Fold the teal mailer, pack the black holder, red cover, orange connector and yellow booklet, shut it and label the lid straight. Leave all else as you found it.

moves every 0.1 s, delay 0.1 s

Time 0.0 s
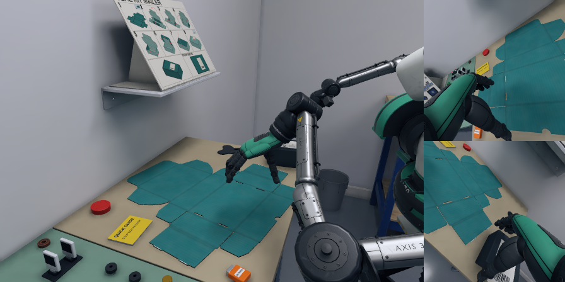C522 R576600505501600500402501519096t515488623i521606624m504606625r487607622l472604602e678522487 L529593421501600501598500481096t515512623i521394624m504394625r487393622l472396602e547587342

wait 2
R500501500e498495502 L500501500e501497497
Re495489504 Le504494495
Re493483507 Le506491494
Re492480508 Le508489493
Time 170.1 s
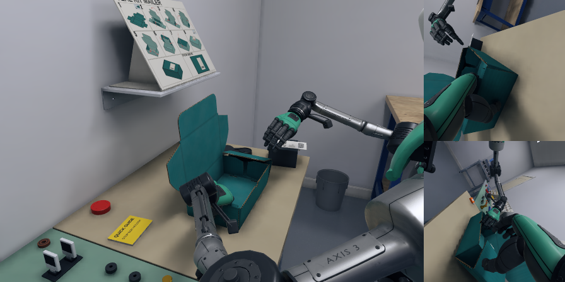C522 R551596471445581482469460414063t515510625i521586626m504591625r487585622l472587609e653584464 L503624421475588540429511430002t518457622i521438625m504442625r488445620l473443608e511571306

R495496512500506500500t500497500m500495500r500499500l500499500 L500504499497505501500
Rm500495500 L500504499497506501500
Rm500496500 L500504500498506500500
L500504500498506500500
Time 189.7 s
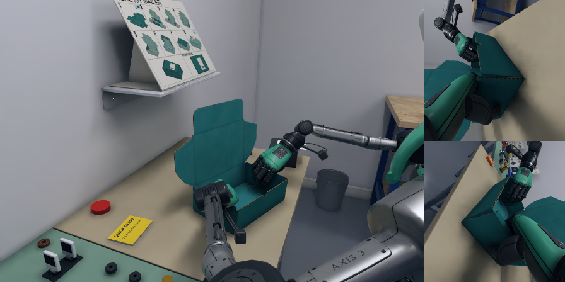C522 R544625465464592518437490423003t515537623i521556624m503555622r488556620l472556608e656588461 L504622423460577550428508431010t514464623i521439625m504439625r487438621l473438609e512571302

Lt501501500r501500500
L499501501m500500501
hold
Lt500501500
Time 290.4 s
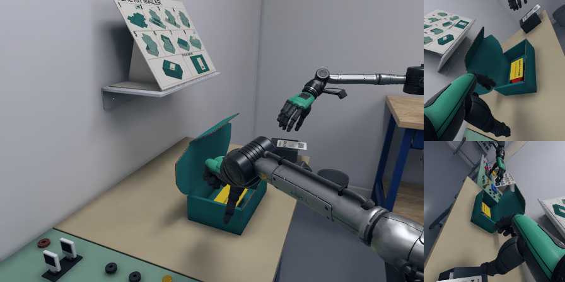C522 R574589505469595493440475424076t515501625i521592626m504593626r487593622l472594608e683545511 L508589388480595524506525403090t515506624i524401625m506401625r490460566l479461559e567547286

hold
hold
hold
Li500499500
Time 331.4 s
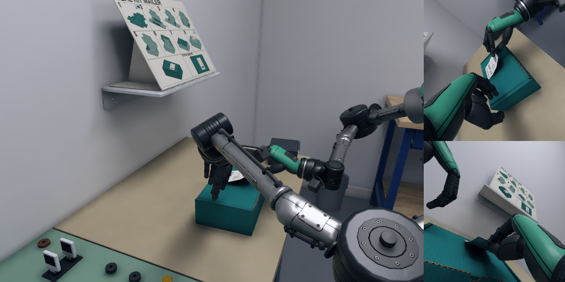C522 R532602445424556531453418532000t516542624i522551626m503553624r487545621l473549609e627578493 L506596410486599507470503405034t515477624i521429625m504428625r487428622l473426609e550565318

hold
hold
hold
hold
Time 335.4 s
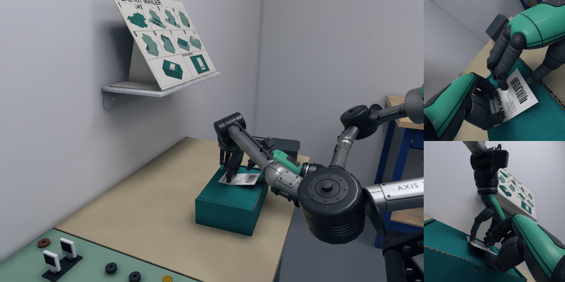C522 R533604445423556531453418532029t515522624i521566625m504566625r487567622l473569609e626578493 L517608452486599507469502405035t515478624i521428625m504428625r487428622l473426609e549568352

R508500498 Lt502497500
R517500495t500503500
R526500492 Li500499501
R530497503500499498500
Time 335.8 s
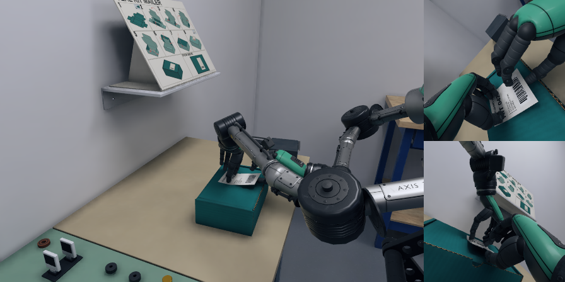C522 R537604444424556531453418532026t515525625i521566625m504566625r487567622l473569609e628579493 L517608452486599507469502405035t515478624i521428625m504428625r487428622l473426609e549568352

R526493529501498496500t500501500e532481529
R520489552501497494500e546466539 Li500499500
R515488562500496493500e556460538
R513488564500496493500e561460530 L499508500t502497501
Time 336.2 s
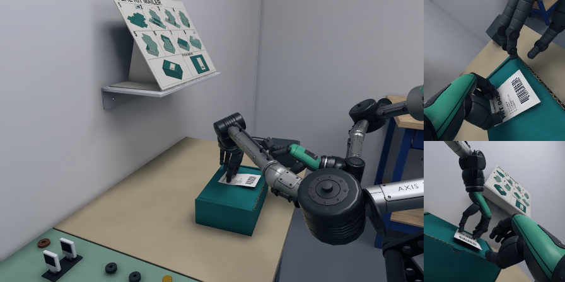C522 R548601452425560530448420530024t515527624i521566625m504566625r487567622l473569609e640573503 L517607452486599508469503405034t515478624i521428626m504428625r487428622l473426609e549569351

R512488564500496493500e563461521 L498506499
R512488564501496493500e563462513 L500502499
R513488564501495493500 L503497498i500501500
R511490553500496495500 L509495496t502498499
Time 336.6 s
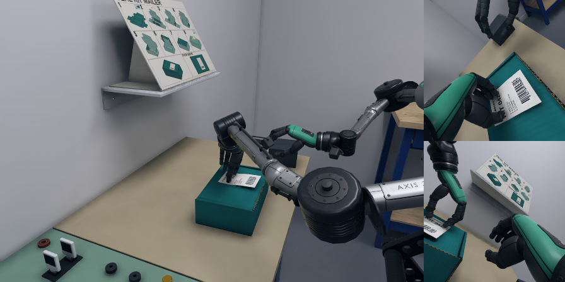C522 R554596481431568526437426526024t515527624i521566625m504566625r487567622l473569609e670554512 L517607452486599507469502405034t515477625i521428626m504428625r487428622l473426609e549568351

R508493533500498497500 L515497494t501500499e498501485
R504496514500499498500 L516503494t499502499
L508510496t498503500
L502509498
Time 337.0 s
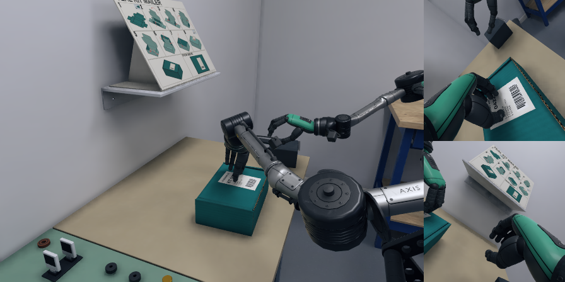C522 R557594493433571524433429524024t515527624i521566625m504566625r487567622l473569609e678550512 L522607450486599507469502405032t516476624i521429626m504428625r487428622l473426609e549569347

L499505500
L500501500
R499501501 L502496499
L507494496t500502500
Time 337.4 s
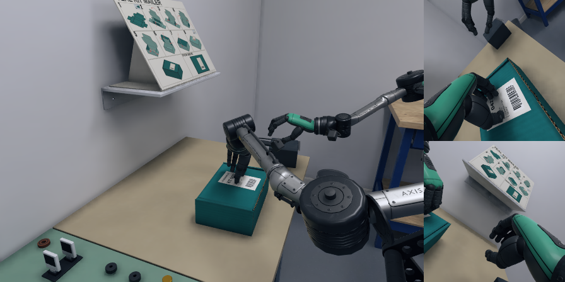C522 R557594493433571524433429523024t515527624i521566625m504566625r487567622l473569609e678550512 L523608450486599507469502405033t515477624i521429626m504428625r487428622l473426609e549569347

L515495494t500501500
L517502494
L510509496
L503510499
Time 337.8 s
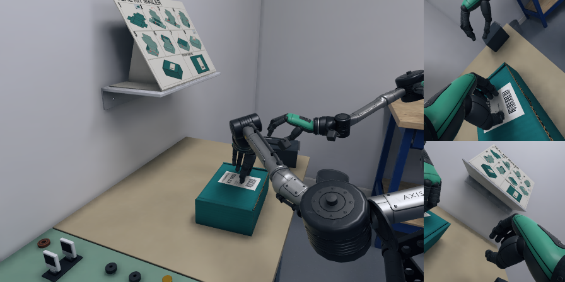C522 R556594494433571524433429524024t515527624i521566625m504566625r487567622l473569609e678550512 L527607448486599507469503405035t515478624i521429626m504428625r487428622l473426609e549570343

hold
L500501500t501499500
L501495500
L506492498
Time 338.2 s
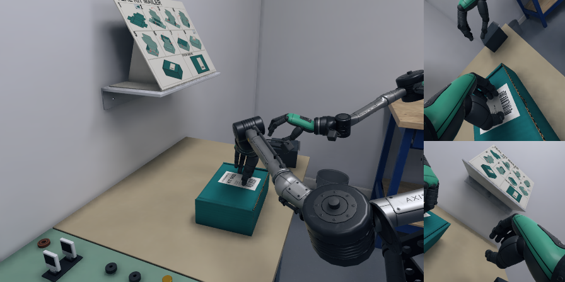C522 R557594493433571524433429524024t515527624i521566625m504566625r487567622l473569609e678550512 L528608448486599507469503405035t514478624i521429626m504428625r487428622l473426609e549571343

L516493494
L518502493
L511511496
L503512499
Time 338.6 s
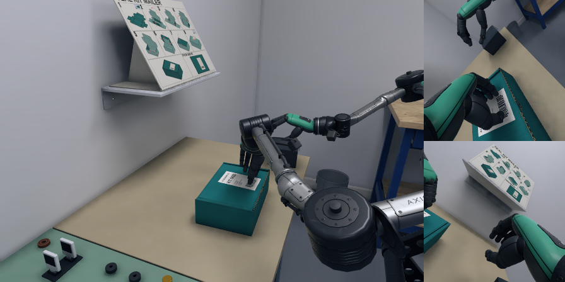C522 R556594493433571524433429523024t515527624i521566625m504566625r487567622l473569609e678550512 L534607446486599507469503405034t515478624i521429626m504428625r487428622l473426609e549572339

hold
L499500500
L499490500
L499485500
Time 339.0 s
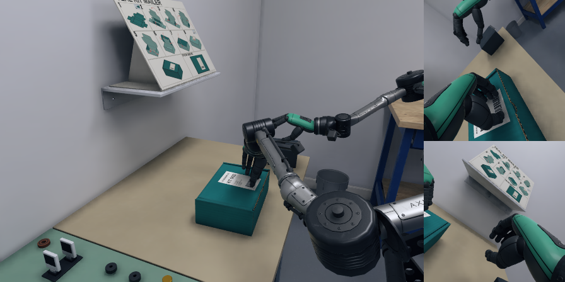C522 R557594493433571524433429524024t515527624i521566625m504566625r487567622l473569609e678550512 L534608446486599507469502405034t515478624i521429626m504428625r487428622l473426609e550572339

L500488500
hold
hold
hold
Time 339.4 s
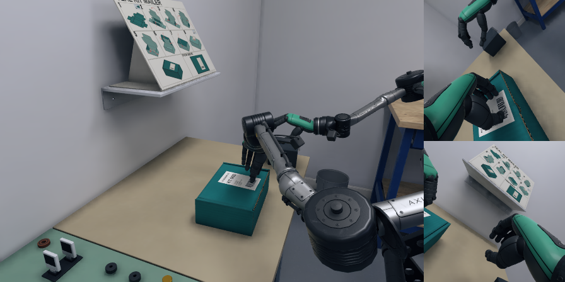C522 R556594494433571524433429524024t515527624i521566625m504566625r487567622l473569609e678550512 L534604446486599507469503405034t515477624i521429626m504428625r487428622l473426609e549571340

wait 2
L483500506e498494509
L465500512
L455501516
L457503515
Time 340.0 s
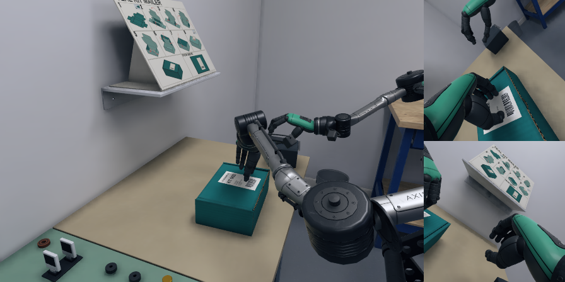C522 R557594493433571524433429524024t515527624i521566625m504566625r487567622l473569609e678550512 L527604448486599507469503405034t515477624i521429626m504428625r487428622l473426609e548569343

L466510512
L478516507
L490514503
L496508500
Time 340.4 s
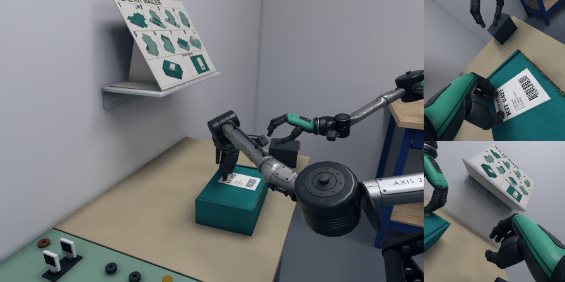C522 R556594494434571524433429524024t515527624i521566625m504566625r487567622l473569609e678550512 L514607453487599507469503405034t516478624i521429626m504428625r487428622l473426609e549567354

hold
Lt498501501
hold
hold
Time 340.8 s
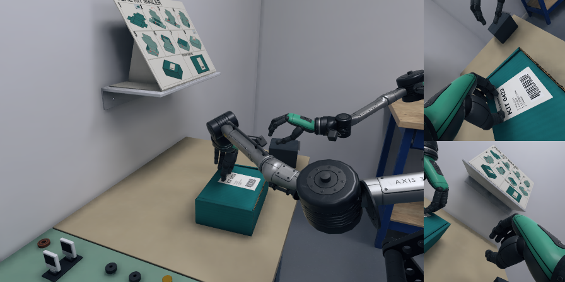C522 R557594493433571524433429523024t515527624i521566625m504566625r487567622l473569609e678550512 L513607453486599507469503405034t517477624i521429626m504428625r487428622l473426609e549567355

Lt497501500
L499498497t496507500i500495500m500495500r500494500l500495500
L500478492501499500500t496515500i500488500m500489500r500489500l500489500
L502467479503496500500t498516500i500486500m500488500r500488500l500491500
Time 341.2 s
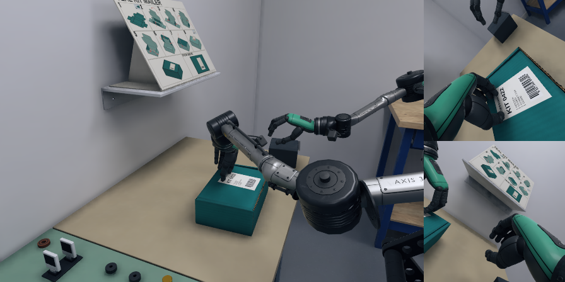C522 R557594494433571524433429524024t515527624i521566625m504566625r487567622l473569609e678550512 L513607453486599507469502405040t514481625i521426626m504425625r487425622l473423609e549567355

L504471461505493500500t501508500i500492500e494499449
L506485447505491500500m500497500l500497500e500504436
L506490442506491500500t502499500e506505433
L505492443506491499500e511503436
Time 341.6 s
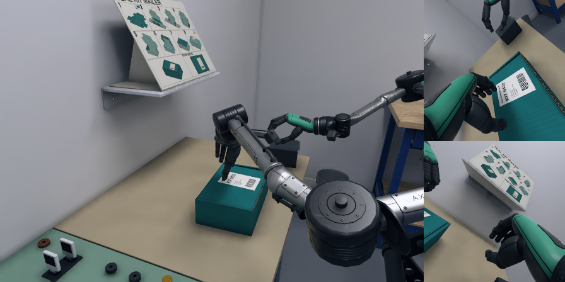C522 R556594493433571524433429523024t515527624i521566625m504566625r487567622l473569609e678550512 L514596434483598513480509402061t514492625i521415626m504416625r487415622l473414609e548566330

L504494443505491499500
L504493444505491499500
L505492443505491499500
L505492442506490499500
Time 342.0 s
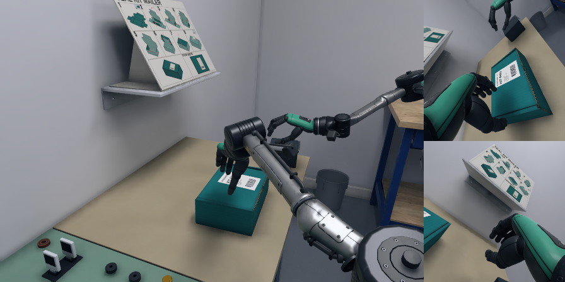C522 R556594494433571523433429524024t515527624i521566625m504566625r487567622l473569609e678550512 L515593412482597518493517402061t515491625i521415626m504416625r487415622l473413609e556565305

L505492442506490500500
L505493443505491500500
L505493444505491500500
L503494456504493499500
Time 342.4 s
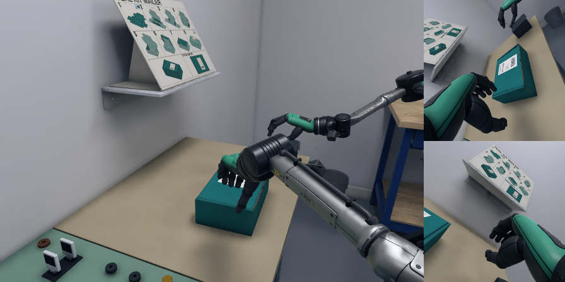C522 R556594493433571524433429523024t515527624i521566625m504566625r487567622l473569609e678550512 L517589389479595523506525403061t515491625i521415626m504416625r487415622l473414609e571554283

L502497476502496499500
hold
hold
L499500501
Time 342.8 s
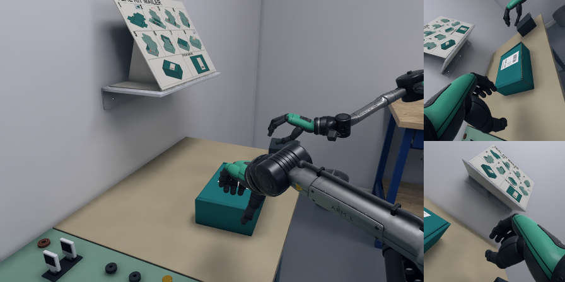C522 R556594494433571524433429524024t515527624i521566625m504566625r487567622l473569609e678550512 L518589383478594525510527404061t515491625i521415626m504416625r487415622l473414609e576548279

hold
hold
hold
L500500500
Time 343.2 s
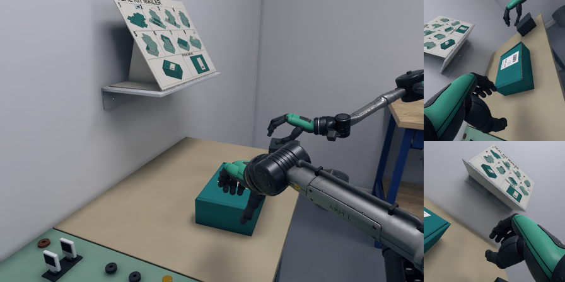C522 R556594493433571524433429524024t515527624i521566625m504566625r487567622l473569609e678550512 L517589383479595524510527404061t515491625i521415626m504416625r487415622l473414609e576549279

hold
hold
hold
hold
